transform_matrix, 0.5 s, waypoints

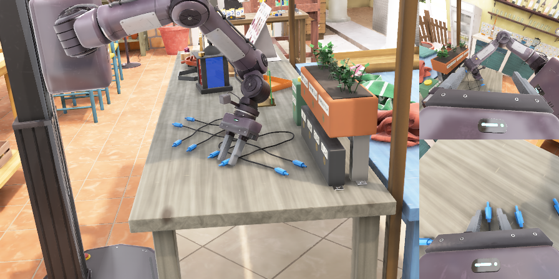R 416 -326 816, -51 -27 -82, -47 88 0, 34. L 449 79 1235, -6 -98 -19, -98 2 18, 110. Base. Camera 158 -1510 1342, 17 92 -36, 98 -21 -8
right matrix: -0.724 -0.468 -0.507 0.416 -0.383 0.884 -0.269 -0.326 0.574 -0.001 -0.819 0.816; gripper: 0.034
left matrix: 0.177 -0.983 -0.057 0.449 -0.201 0.021 -0.979 0.079 0.964 0.185 -0.193 1.235; gripper: 0.110
base: 0.000 0.000 0.000

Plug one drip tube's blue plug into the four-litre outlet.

right matrix: -0.724 -0.468 -0.507 0.416 -0.383 0.884 -0.269 -0.326 0.574 -0.001 -0.819 0.815; gripper: 0.000
left matrix: 0.177 -0.982 -0.057 0.449 -0.202 0.020 -0.979 0.079 0.963 0.185 -0.195 1.235
